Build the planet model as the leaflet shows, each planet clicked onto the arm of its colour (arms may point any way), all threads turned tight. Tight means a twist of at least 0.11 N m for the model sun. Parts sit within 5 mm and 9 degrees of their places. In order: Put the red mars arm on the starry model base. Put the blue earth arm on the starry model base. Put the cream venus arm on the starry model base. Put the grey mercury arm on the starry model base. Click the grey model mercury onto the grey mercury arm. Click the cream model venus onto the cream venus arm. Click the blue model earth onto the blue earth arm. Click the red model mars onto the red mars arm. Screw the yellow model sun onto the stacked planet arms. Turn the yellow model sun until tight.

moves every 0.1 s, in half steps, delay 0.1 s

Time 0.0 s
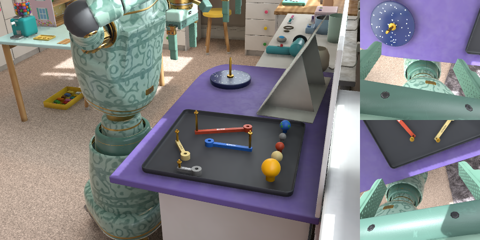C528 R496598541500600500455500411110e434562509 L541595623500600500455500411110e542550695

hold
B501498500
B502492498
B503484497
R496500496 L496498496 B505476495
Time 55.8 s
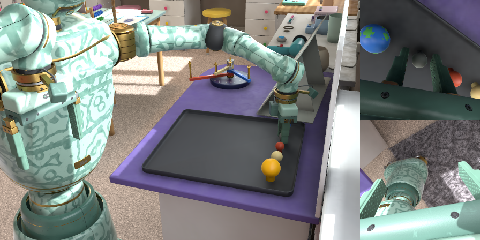C528 R436597410500600500441500419110e360565386 L569666525500600500500500400033e515594576

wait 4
L487498493500502502478
hold
hold
L485498492
L485486492
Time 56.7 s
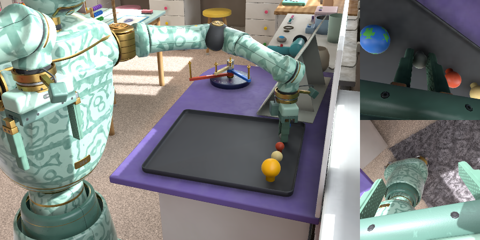C528 R436597410500600500441500419110e360565386 L569666525499600500501500400020e515594575

L485466492
L484442494
L484424496502504500500
L483410506502506500500
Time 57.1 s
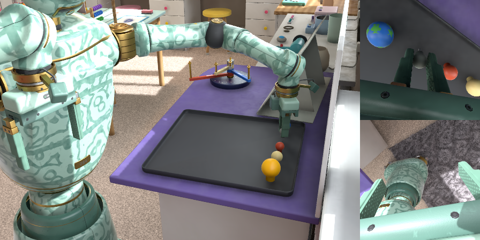C528 R436597410500600500441500419110e360565386 L569658526500600500501500400020e514590577

L479402526
L473412551502506500500e489476527
L466436577504506500500
L464460595
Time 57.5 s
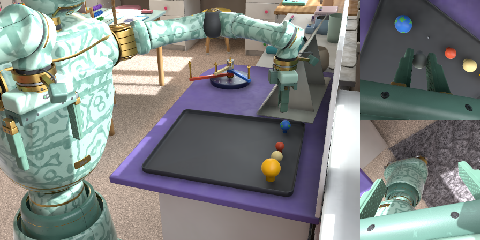C528 R436597410500600500441500419110e360564386 L568639535501600500500500400020e510583587

L464484601504506502500
L463494603
L461494605502506502500
L461494607502506502500
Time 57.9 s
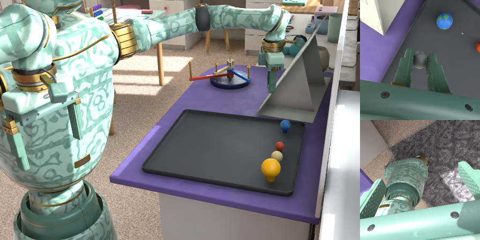C528 R436597410500600500441500419110e360565386 L563636554500600502499502400020e503585600

L461496607504506500500
L463496605504506500500
L463494603502506502500
L463494603502506502500
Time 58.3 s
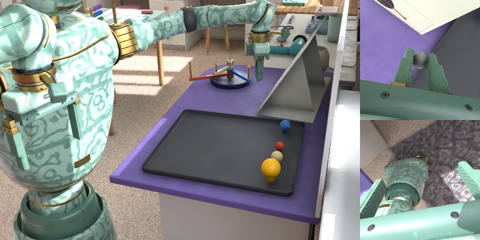C528 R436597410500600500441500419110e360565386 L556635580501600503496503400020e488591617

L463496605502506502500
L463496603502506500500
L464496601502506500500
L466494601e493510507
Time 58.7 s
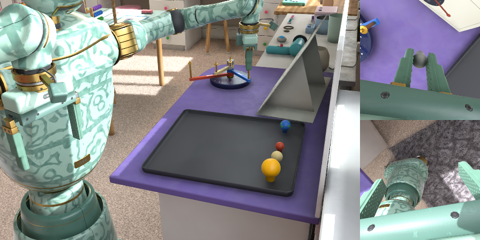C528 R436597410500600500441500419110e360565386 L551634604501600503493504400020e476594625

L466494599502506500500e500512500
L469496589502506500500
L472498578502506500500
L476500560502506500500
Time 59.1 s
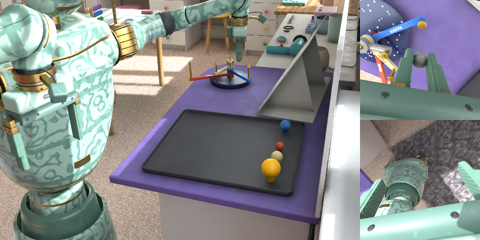C528 R436597410500600500441500419110e360565386 L545634626501600505491505401020e468597629

L482504536
L487504513
L493502493
L493498485
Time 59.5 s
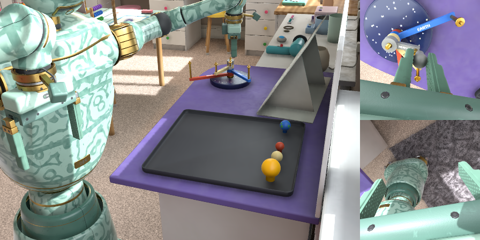C528 R436597410500600500441500419110e360565386 L543635636500600505490505401020e466598630

L496496481500506500500
hold
L494496479
L488498481
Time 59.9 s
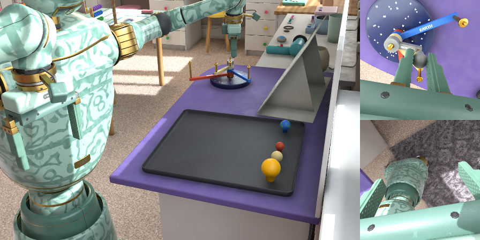C528 R436597410500600500441500419110e360565386 L543635637500600506490506401020e466598630

L480502484
L477506486
L479508486
L488506483e544508484
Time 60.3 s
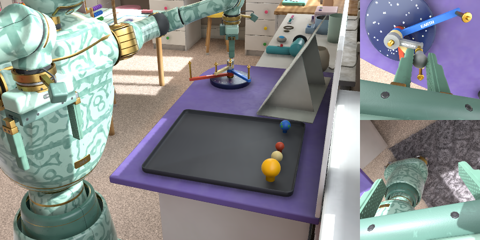C528 R436597410500600500441500419110e360565386 L540636637500600506490506401020e462599631

L494506483
L498504484
L498504484
L498506484
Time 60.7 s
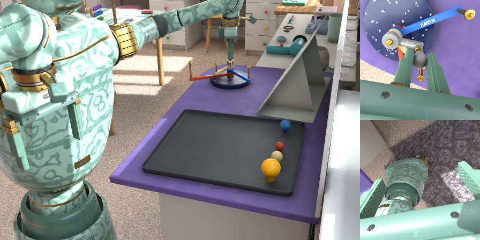C528 R436597410500600500441500419110e360565386 L540638637500600506490506401020e463600630

L495508485
hold
L493506487
hold
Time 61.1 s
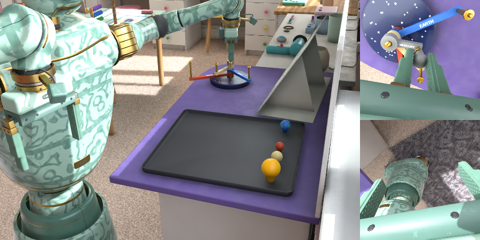C528 R436597409500600500441500419110e360565386 L540639637501600506490506401020e463600630

hold
L493498487
L493492487
L493490487
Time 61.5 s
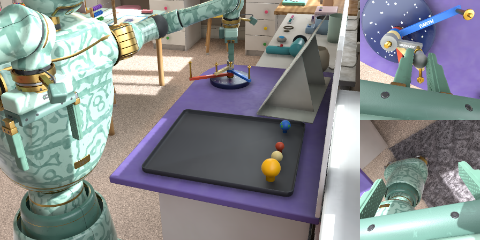C528 R436597409500600500441500419110e360565386 L540639637501600506490506401020e463600630

L493488485
L494494483
L494500483
L494504483
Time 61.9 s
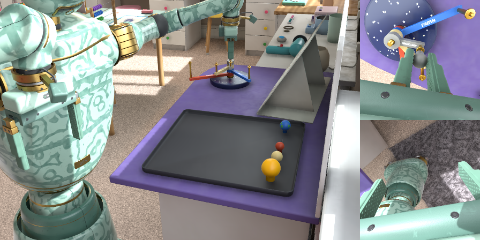C528 R436597410500600500441500419110e360565386 L540638637500600506490506401020e463600630

L494504483
L496506483
L496506483
L494504483
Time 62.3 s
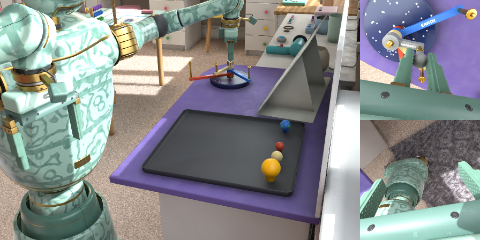C528 R436597410500600500441500419110e360565386 L540639637500600506490506401020e463600630

hold
L494498483
hold
hold
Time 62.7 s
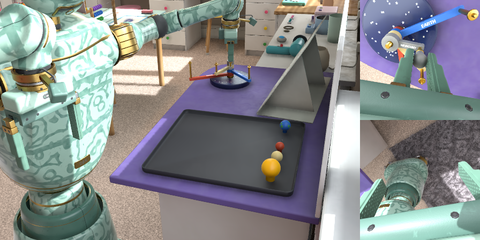C528 R436597410500600500441500419110e360565386 L540640637500600506490506401020e462600631

hold
L494500483
hold
hold
L494506481502504498500
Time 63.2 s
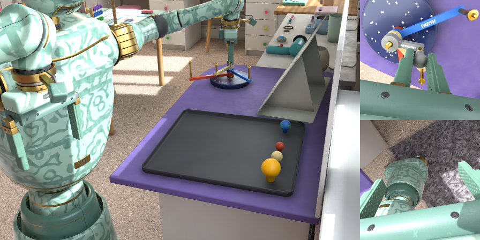C528 R436597410500600500441500419110e360565386 L540640637500600506490506401020e462600631

L494514481506504499500
L494518481506504499500
L494520483504504500500e546506481
L494522483504502500500
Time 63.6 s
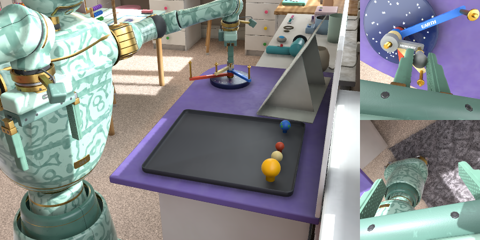C528 R436597409500600500441500419110e360565386 L540641637502599511490511401020e461600631

L493522485
hold
hold
L495508487492504503500
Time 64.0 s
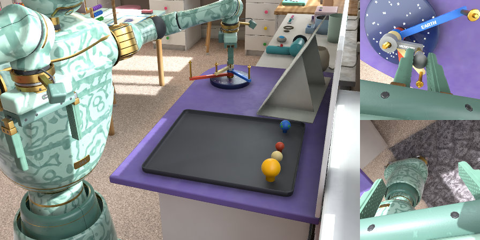C528 R436597409500600500441500419110e360565386 L540642636502599514490514401020e461601631

L495498487488504503500
L495492487488504501500
L495488487488504501500
L495484487480506502500
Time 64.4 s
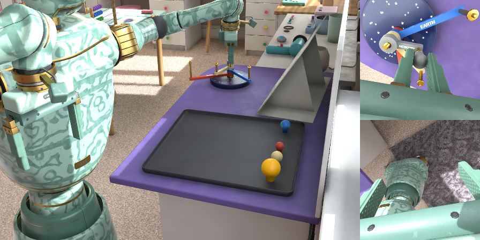C528 R436597410500600500441500419110e360565386 L540641637501600506490506401020e462601631

L495482485472508503500
L495488485478506502500
L496494481
hold
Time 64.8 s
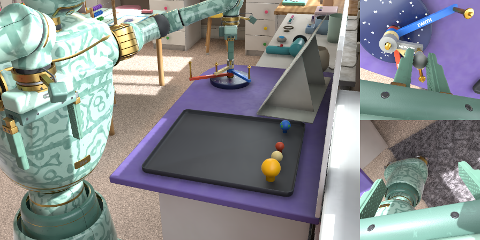C528 R436597410500600500441500419110e360565386 L540639638499600492490492401020e464600630

hold
L494496477500508500524
hold
L496496476
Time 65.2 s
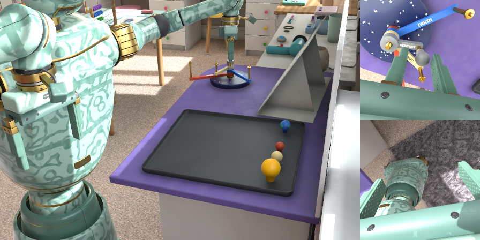C528 R436597410500600500441500419110e360565386 L540639638499600492491492401044e464600630

L496496476500508498500
L496486476
L494466477
L495446469500510498500
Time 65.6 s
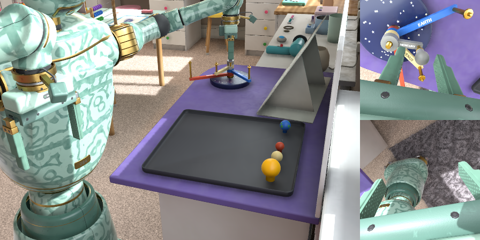C528 R436597410500600500441500419110e360565386 L540636638499600492491492401044e464599630

L497432455502512498500
L501444430502514498500
L504472400500514500500
L508494380500514500500
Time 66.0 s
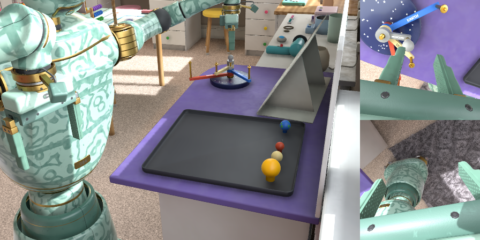C528 R436597410500600500441500419110e360565386 L541626628499600493486493401044e466594630

L507502376500516500500
L507502376500516498500
L506500378500514498500
L506502380500512500500
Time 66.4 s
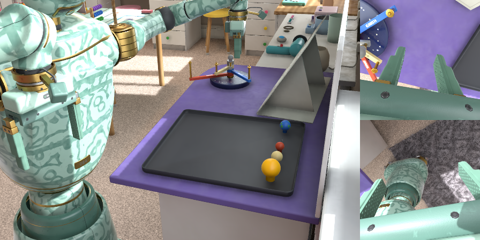C528 R436597410500600500441500419110e360565386 L545627605499600494479494402044e472592627

L506502382500512500500
L508502382500512500500
L508502382500512500500
L508504384500512500500
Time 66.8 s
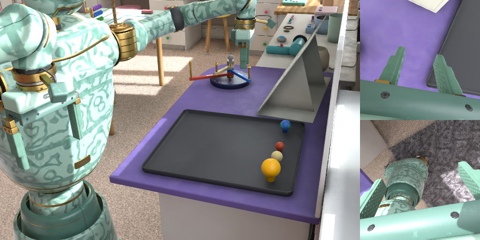C528 R436597410500600500441500419110e360565386 L547629584499600495472495404044e480591623

L508504386500512500500e579492436
L508502386500510500500e575490431
L507502388500510500500e570488429
L507504388500510500500
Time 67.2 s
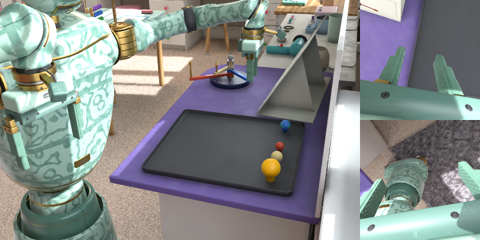C528 R436597410500600500441500419110e360564386 L550630560499600497464496407044e493589612

L509502388500510498500
L508502384500510498500
L508504386500510500500
L508506386500510500500
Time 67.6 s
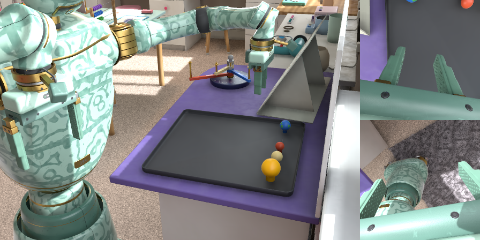C528 R436597410500600500441500419110e360564386 L554632535499600498456498410044e508586592

L510506386500510498500
L508506386500512498500
L507508388500512500500
L507524396500510500500
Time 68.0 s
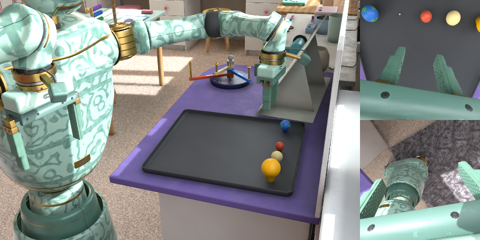C528 R436597410500600500441500419110e360564386 L557634511499600499449499414044e515584571

L506548406498510498500
L503566430498510498500
L500576458500510498500
L500568480500508498500
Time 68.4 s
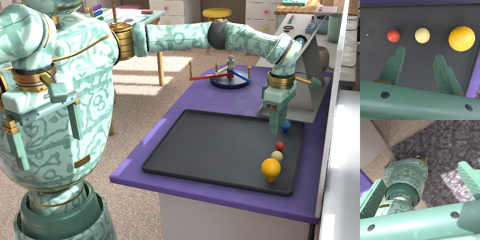C528 R436597410500600500441500419110e360565386 L558644497499600500444499417044e517588558

L499552494500506498500
L496530502
L494512501500502500500
hold
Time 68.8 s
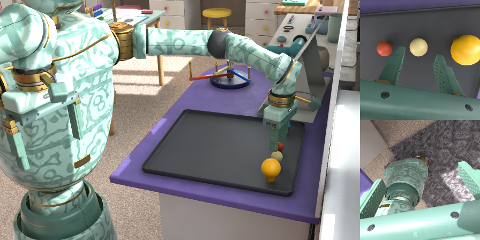C528 R436597410500600500441500419110e360565386 L559654496500600501440500420044e517595555

hold
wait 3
L494498501
hold
hold
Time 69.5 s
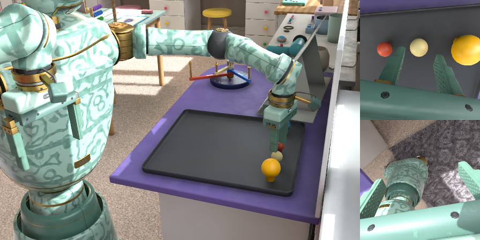C528 R436597410500600500441500419110e360565386 L559654496499600501440500420044e517595556

hold
L494514497
L494532497
L494540499e497530490
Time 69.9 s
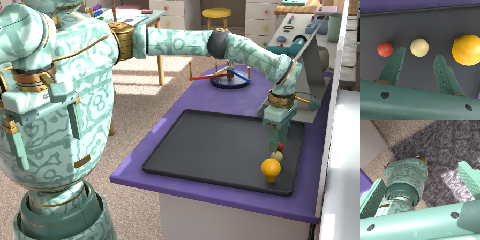C528 R436597410500600500441500419110e360565386 L559655496499600500440500420044e517596556

L494538499e497528490
L496526500
L494518499
L494508499
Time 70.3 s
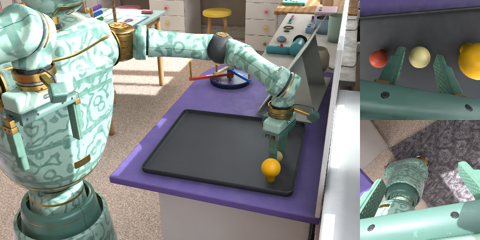C528 R436597410500600500441500419110e360565386 L559664496499600501440500420044e517599555

hold
hold
hold
L494498499500500500477
hold
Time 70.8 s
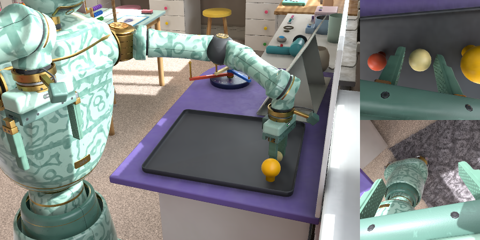C528 R436597410500600500441500419110e360565386 L559665496499600500440500420040e517599555

hold
hold
L494486497
L494466497
L494440499
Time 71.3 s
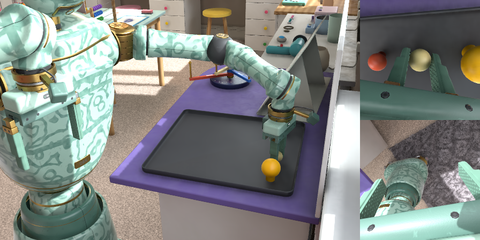C528 R436597410500600500441500419110e360565386 L559664496499600500440500420030e517599555

L494418499500502498500
L492402501
L491390507500504500500
L487392525500504500500
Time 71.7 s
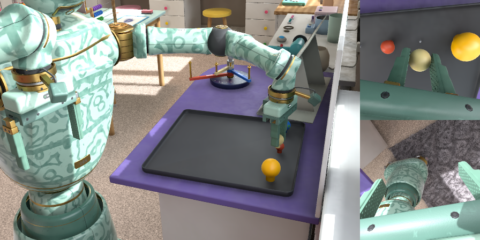C528 R436597410500600500441500419110e360565386 L559648496500600500440500420030e517592557

L483402553502504500500
L476426578502504500500
L472456598
L471478608502502500500
